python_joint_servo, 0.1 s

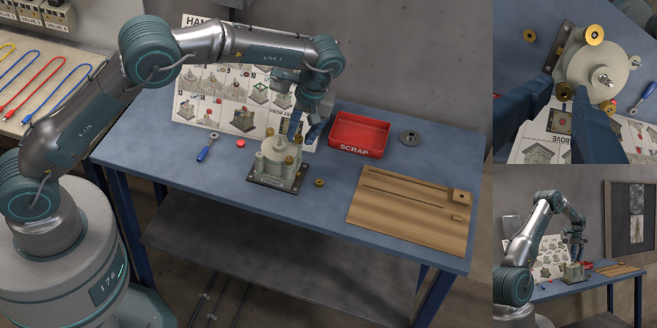R joints -38 42 69 6 79 -63, 504 407 118, -20 -4 -98, -96 -18 21, 29. Torso joints 110. Base. Camera 730 -508 1055, -24 62 -75, 94 35 -1
arm.servo_j([-0.672, 0.734, 1.203, 0.098, 1.385, -1.108])
arm.gripper.move(0.029)
torso.move(0.110)
base.move(0.000, 0.000, 0.000)

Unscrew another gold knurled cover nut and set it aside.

arm.servo_j([-0.650, 0.701, 1.264, 0.177, 1.297, -0.656])
